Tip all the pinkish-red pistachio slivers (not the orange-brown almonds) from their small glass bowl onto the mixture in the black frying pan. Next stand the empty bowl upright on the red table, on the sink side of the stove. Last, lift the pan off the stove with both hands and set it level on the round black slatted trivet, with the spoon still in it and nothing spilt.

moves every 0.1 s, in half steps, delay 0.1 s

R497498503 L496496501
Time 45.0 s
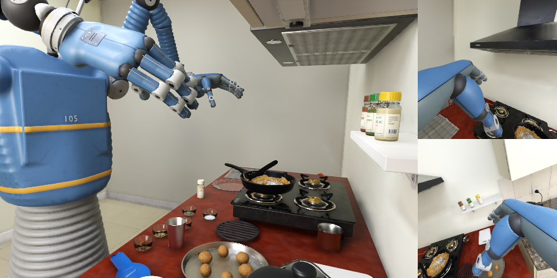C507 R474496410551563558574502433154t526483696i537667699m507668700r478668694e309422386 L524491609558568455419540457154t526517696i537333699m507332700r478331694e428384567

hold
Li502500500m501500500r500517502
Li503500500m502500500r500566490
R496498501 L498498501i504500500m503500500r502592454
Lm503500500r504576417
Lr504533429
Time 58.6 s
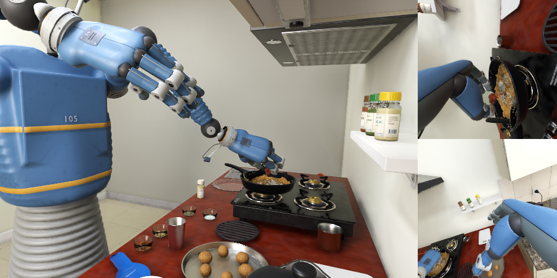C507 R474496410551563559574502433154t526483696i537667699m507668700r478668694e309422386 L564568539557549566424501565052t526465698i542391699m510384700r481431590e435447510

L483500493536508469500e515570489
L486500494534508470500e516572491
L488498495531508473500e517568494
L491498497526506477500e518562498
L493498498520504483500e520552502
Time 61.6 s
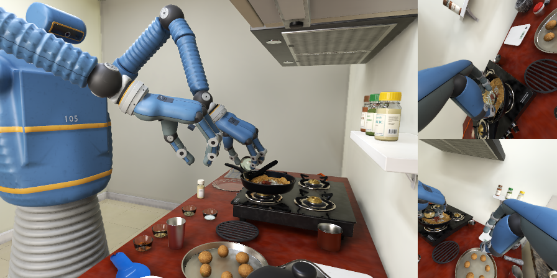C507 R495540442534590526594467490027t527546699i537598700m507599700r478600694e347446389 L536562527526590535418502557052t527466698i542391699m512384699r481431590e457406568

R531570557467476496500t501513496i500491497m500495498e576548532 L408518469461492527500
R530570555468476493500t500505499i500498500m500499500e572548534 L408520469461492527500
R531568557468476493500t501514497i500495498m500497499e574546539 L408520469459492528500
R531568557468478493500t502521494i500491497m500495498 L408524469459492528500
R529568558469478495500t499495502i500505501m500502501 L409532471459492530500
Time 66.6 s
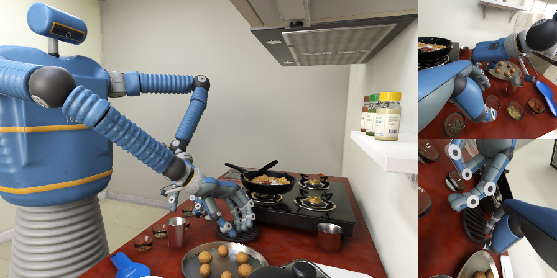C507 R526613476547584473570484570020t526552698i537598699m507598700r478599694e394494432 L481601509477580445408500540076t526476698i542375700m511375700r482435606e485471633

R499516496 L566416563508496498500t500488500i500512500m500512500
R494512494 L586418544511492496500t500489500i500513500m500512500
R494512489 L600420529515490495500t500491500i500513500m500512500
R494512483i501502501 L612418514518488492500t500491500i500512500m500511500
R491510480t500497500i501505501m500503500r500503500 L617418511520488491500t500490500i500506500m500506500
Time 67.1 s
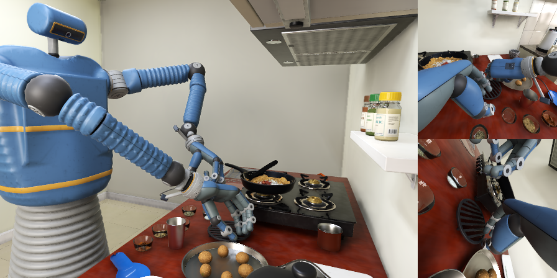C507 R526613475549583473569482570020t526552698i536598699m507598700r478599694e392497431 L499584519481584450406500535037t526459698i542396700m511396700r482435606e479450639

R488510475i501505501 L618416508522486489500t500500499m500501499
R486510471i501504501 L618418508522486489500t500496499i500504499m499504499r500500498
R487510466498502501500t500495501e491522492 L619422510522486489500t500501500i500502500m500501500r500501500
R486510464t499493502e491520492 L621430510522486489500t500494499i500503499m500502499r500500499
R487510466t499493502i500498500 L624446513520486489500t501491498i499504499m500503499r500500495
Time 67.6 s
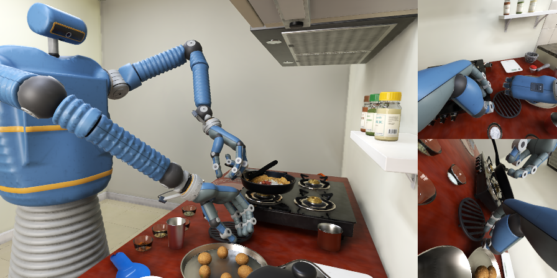C507 R525613471549583474569481570023t527553697i537605701m507601700r478601694e389499426 L525569522491592461403501526028t526454697i542401700m511400699r482436606e473424622

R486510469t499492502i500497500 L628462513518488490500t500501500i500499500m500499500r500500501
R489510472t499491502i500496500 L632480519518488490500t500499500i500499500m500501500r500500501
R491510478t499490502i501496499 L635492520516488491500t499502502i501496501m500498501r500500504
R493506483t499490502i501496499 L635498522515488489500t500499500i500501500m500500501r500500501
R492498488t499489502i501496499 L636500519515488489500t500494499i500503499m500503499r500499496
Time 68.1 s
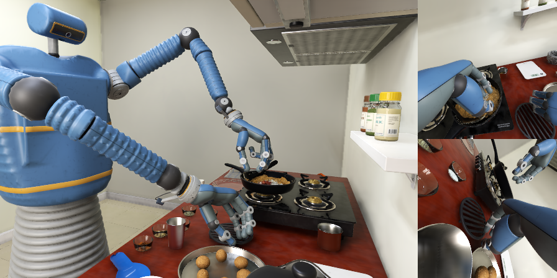C507 R524613467549583474569481570024t527552698i537603700m507601700r478601694e388499424 L554566527497596471402502518025t527451698i542400700m511400699r482436606e472419601

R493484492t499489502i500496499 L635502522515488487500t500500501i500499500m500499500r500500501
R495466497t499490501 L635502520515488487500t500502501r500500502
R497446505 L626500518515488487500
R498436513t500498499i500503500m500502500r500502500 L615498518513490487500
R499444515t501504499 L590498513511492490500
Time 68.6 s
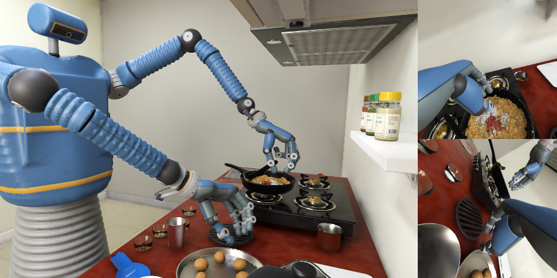C507 R524606467549583473570482569034t526541699i537599700m507601700r478602694e388491422 L583568531503598481401505512026t527451698i542399700m511399699r482435607e475427581

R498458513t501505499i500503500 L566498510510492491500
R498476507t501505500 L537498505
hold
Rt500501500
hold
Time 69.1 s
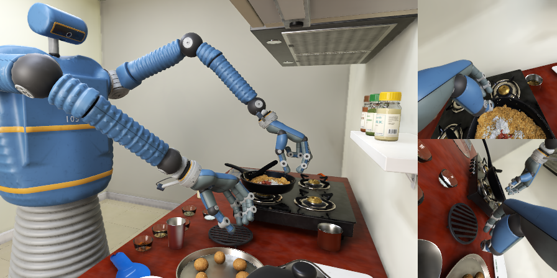C507 R524601469548583473570482570030t527547698i537602700m507603700r478603694e390485424 L593568533506599485401508509026t527451698i542399700m511399699r482435607e476432573

R498496501
R498496501 L496496501499500498500
R498490507503500501500
R501480516506500500500
R505460534513502500500 L495494504499498498500
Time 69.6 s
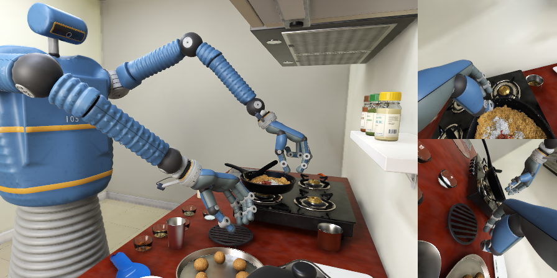C507 R524600470548584474570482569030t527547698i537602700m507603700r478603694e390484424 L593568533508599485401509509026t527451698i542399700m511399699r482435607e476432574

R510446549519502500500 L495496504501496496500
R513428565525504500500 L494496506501494496500
R516418577530504501500 L492496507501492496500
R519410584532504502500 L492496509501492496500
R521408586532504502500 L492496509500492494500
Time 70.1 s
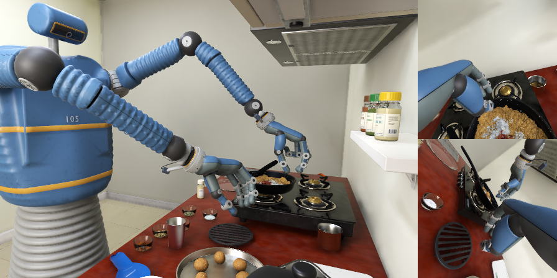C507 R528586484547588488572470563030t527547698i537602700m507603700r478603694e391479426 L592568534511598485401512505026t527451698i542399700m511399699r482435607e475431572

R520410588534504502500 L493498511500492494500
R522416588534506500500 L492496509500492494500
R521430592535506499500 L492496509501492496500
R522450594538506500500 L492496507501492496500
R521470590535504499500 L494496506501492496500
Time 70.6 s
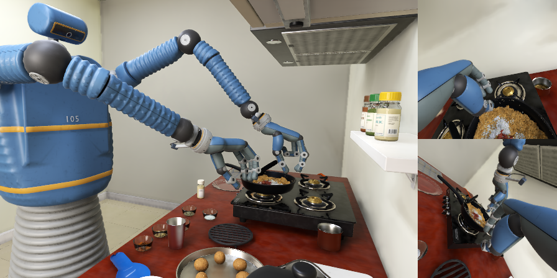C507 R533570505545589509575457551030t527547698i537602700m507603700r478603694e394477431 L592568536516598486401516498026t527451698i542399700m511399699r482435607e473429570

R518488581533504498500 L493498504
R512498563527504498500 L495496504501496497500
R507502542518504498500
R502500520511502496500
L496496501
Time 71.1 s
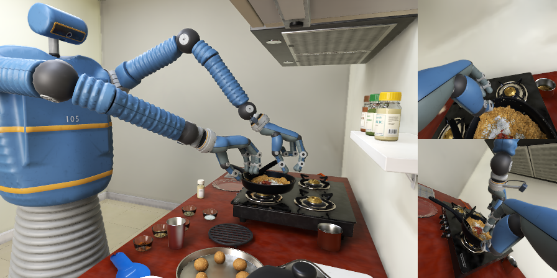C507 R536569519545586523576450540030t527547698i537602700m507603700r478603694e395488434 L591568537519597487402518496026t527451698i542399700m511399699r482435607e472429567

hold
hold
hold
hold
hold
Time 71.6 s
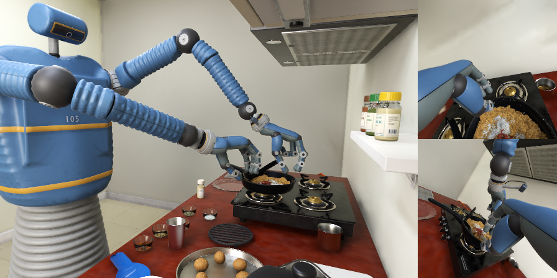C507 R536569519546586524576448540030t527547698i537602700m507603700r478603694e395491434 L591568537518597487402518496026t527451698i542399700m511399699r482435607e472429567

L496494501
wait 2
R497506503 L496504501
R499518504 L496516501
R502536508 L497534499
R504548507 L499548498
R507550508 L501550496
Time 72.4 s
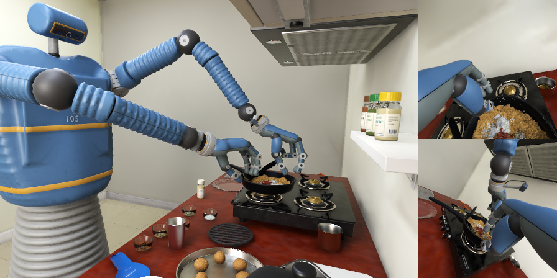C507 R537573520545586524576449540030t527547698i537602700m507603700r478603694e395496436 L591572537518598487402518496026t527451698i542399700m511399699r482435607e474433567

R506546506t500503500i499497500m500497500r500497500 L501546497t500497500i500503500m500503500
R504532505t500507498i499497499m500498499 L499532498t500492498i499503499m500502499r500500498
R501520502t500503500i500498500m500498500 L498520501t500498500i500502500m500502500r500500499
R498510501500502500500t500507498i500497499m500498499r500498499 L497508499t501493498i500503499m500503499r500500499
Rt501513496i500493498m500496498r500497499 Lt501485496i499507498m499507498r500500496
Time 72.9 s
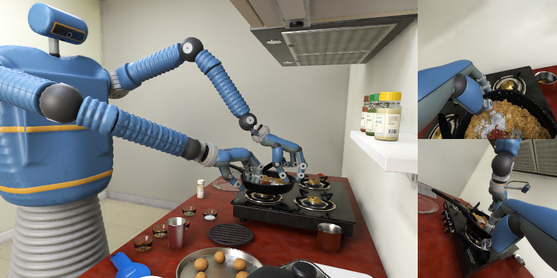C507 R539582522545586524576448540023t527551697i537600699m507600699r478602694e395503440 L592581536518597487402518496019t527447697i541402699m511401699r482435606e477439567

Rt500498500i500501500m500500501r500499500 Lt500499500i500501500m500501500r500500501
R496498499t499496502i500501501m500498501 L496496501t500496499i500502500m500502500r500500498
Rt499495503i500501502m500497501 Lt500501500i500500501m500500501r500499497
Ri500498501m500495500 Lt500498500m500501500
Rt500504500i500496500m500495500 Lt500498500i500502500m500502500r500499497
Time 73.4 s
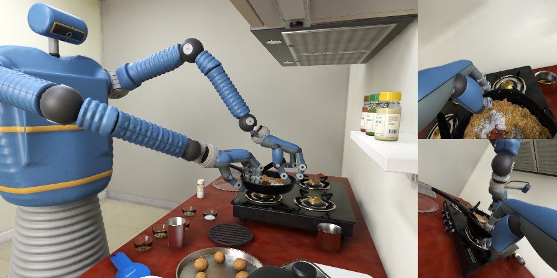C507 R539583521546586524576449540018t526553698i537598700m507596700r478601694e395503440 L592581536518597487402518496007t527439695i541406699m511406698r482435602e477440567

R496496499500500500500t500505500i500494500m500495500 Lt500497499m500502499r500500498
Rm500495500 Lt500497500r500500498
Rt500504500i500495500m500495500 Lt500499500m500501500r500500499
Rt500504500i500494500m500500499 Lt500498500i500501500
Rt500504500i500494500m500501499 Lt500497499i500502499m500502500
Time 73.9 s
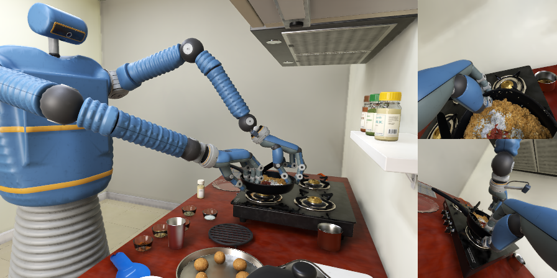C507 R539582522546586524576449540005t527559698i537590700m507590700r478601694e396503440 L592581536518597487402518496004t527438696i541408699m511408698r482434599e477440567

Rt500504500i500499499 Lt500496499i500503499
Rt500500499i500497499 Lt500495498m500502499
Rt501511496i500490497m500496499r500497499 Lt500494498i499503499r500500499
Rt502523491i499482494m500493497r500496499 Lt500493498i499504499m500502499
Rt503532487i499478491m501491496r500495498
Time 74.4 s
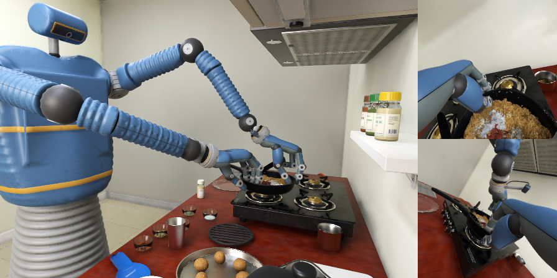C507 R539583521545586524576449540000t527563697i537588700m507590699r478600694e396503440 L592582536518597487402518496002t527437695i541409698m511410697r482434598e477440567

Rr500495498 Lt501492498m500502500r500500499
R496494499t503530488 L498492501t501491497i499505498m500503499
R496488499 L498486501t501490497
R494478500 L498478501t501489497i499506499m500504499r500499499
R494468500 L498468501t501488496i499506498
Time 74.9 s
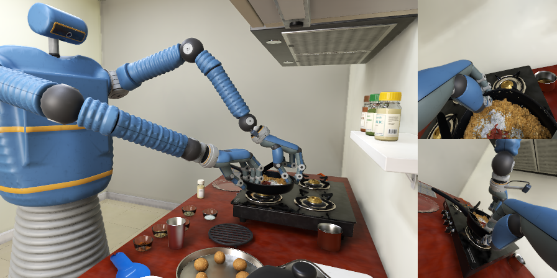C507 R539582522545586524576449540000t527564697i537587700m508589699r478599693e396502440 L592581536518597487402518496000t527436696i541409698m511411697r482434597e476439567

R494462500 L496460501t501487496i499507498m499505498r500499499
R494462500 L496458501t501485495i499508497m499506497r500500499
R494468500 L497466503
R496476499 L499478503t501484494i499509497m500507497r500500499
R496484499 L499484503500498500500t501483494r500500499
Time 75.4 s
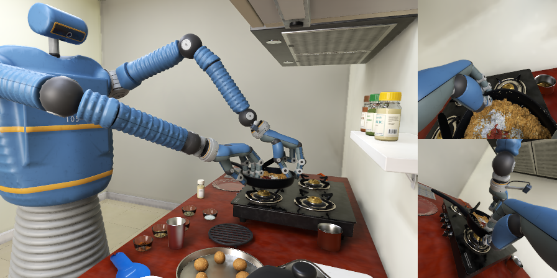C507 R539576522546586523576449540000t527564697i537587700m508589699r478599693e396496439 L591575536518597487402518496000t527436696i541410699m511411698r482433596e475434567

Li498510497r500499498
Lt501481494m499508497
Lt502480493i498510497
Lt502479492i498511496m499509496r500500499
Lt502478492i498512496m499510496
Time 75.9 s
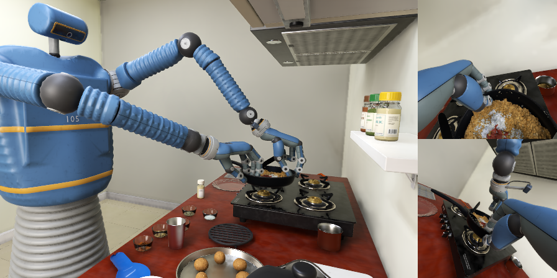C507 R539575522545586523576449540000t527564697i537587700m508589699r478599693e396495439 L592574536518598487402517495000t527436696i541410699m511412698r481432594e474434566

Lt502477491i498513495m499510495r500500499
hold
Lt502475490i498514495m500511494
hold
Lt503473489i497514495m499512494r500499499
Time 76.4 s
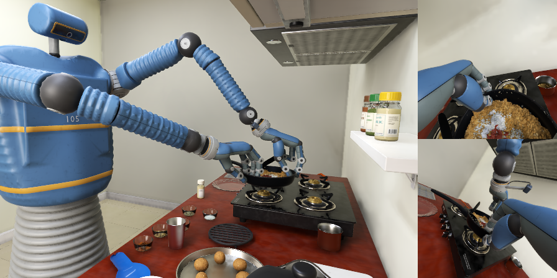C507 R539575522545586523576449540000t527564697i537587700m508589699r478599693e396495439 L592574536518598487402517495000t528436697i542411699m511412698r482432593e474434566

hold
Lt503471488i496515494r500499498
hold
hold
hold
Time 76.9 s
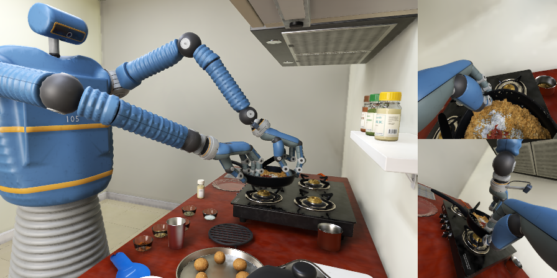C507 R539575522545586523576449540000t527564697i537587700m508589699r478599693e396495439 L592574536518598487402517495000t527435696i541411699m510412698r481431591e474434566

hold
hold
hold
hold
hold
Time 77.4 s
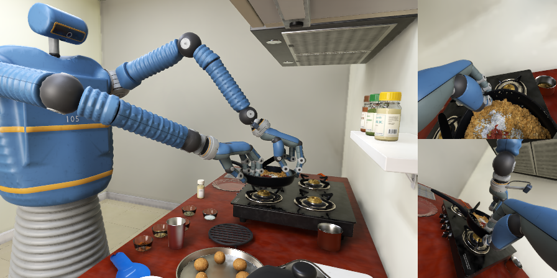C507 R539575522545586523576449540000t527564697i537587700m508589699r478599693e396495439 L592574536518598487402517495000t527435696i541411699m510412698r481431590e474434566

hold
hold
hold
hold
hold
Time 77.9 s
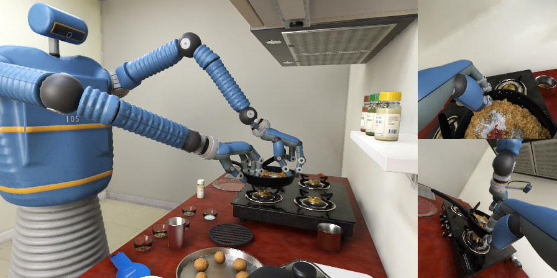C507 R539575522545586523576449540000t527564697i537587700m508589699r478599693e396495439 L592574536518598487402517495000t527435696i541411699m510412698r481431590e474434566

hold
hold
hold
hold
hold
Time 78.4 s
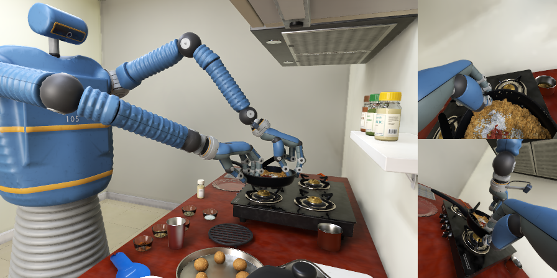C507 R539575522545586523576449540000t527564697i537587700m508589699r478599693e396495439 L592574536518598487402517495000t527435696i541411699m510412698r481431590e474434566

hold
hold
hold
hold
Rt504530488i498478491m500493497r501497499
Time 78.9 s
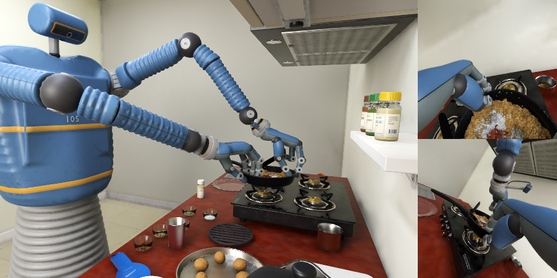C507 R539575522545586523576449540000t527564697i537587700m508589699r478599693e396495439 L592574536518598487402517495000t527435696i541411699m510412698r481431590e474434566

hold
hold
hold
hold
hold
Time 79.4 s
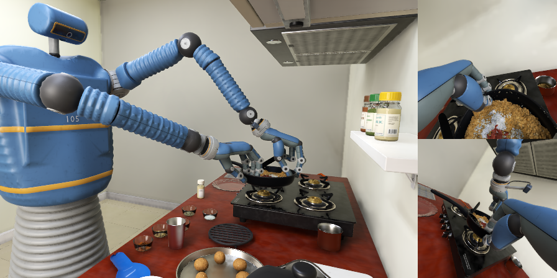C507 R539575522545586523576449540000t526564697i536587700m507589699r479599693e396495439 L592574536518598487402517495000t527435696i541411699m510412698r481431590e474434566

hold
hold
hold
hold
hold
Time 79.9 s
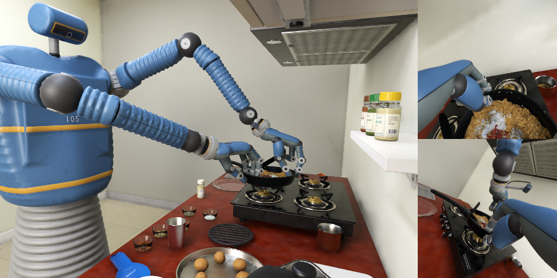C507 R539575522545586523576449540000t526564697i536587700m507589699r479599693e396495439 L592574536518598487402517495000t527435696i541411699m510412698r481431590e474434566

hold
hold
hold
hold
hold
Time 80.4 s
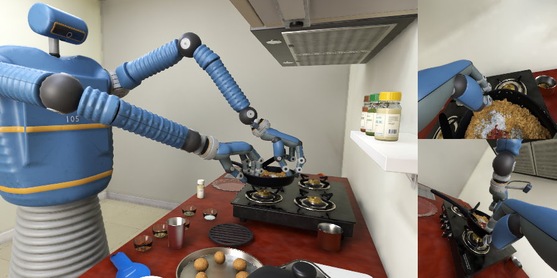C507 R539575522545586523576449540000t526564697i536587700m507589699r479599693e396495439 L592574536518598487402517495000t527435696i541411699m510412698r481431590e474434566

hold
hold
hold
hold
hold
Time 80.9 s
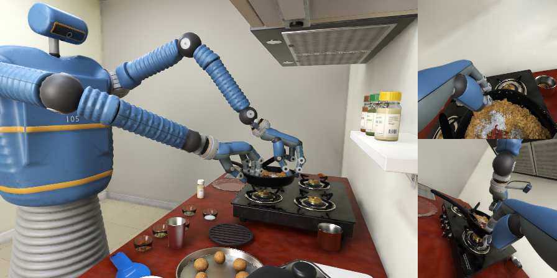C507 R539575522545586523576449540000t526564697i536587700m507589699r479599693e396495439 L592574536518598487402517495000t527435696i541411699m510412698r481431590e474434566

hold
hold
hold
hold
hold
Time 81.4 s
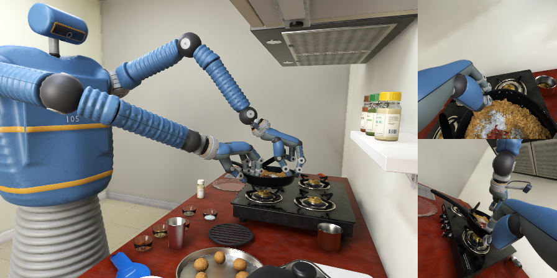C507 R539575522545586523576449540000t526564697i536587700m507589699r479599693e396495439 L592574536518598487402517495000t527435696i541411699m510412698r481431590e474434566

hold
hold
hold
hold
hold
